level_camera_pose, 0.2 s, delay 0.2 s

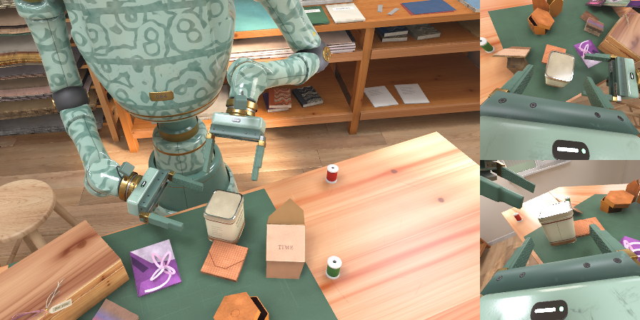R -154 657 592, 94 18 -29, -30 1 -96, 109. L -55 585 620, -21 66 -72, -96 1 29, 98. Camera 727, -4 67 75, 100 6 0
R462664398594518471470501404109 L486646405479566428404501529098

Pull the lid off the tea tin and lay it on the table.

R476671395594517470470501405104 L483655397479566428404501529094
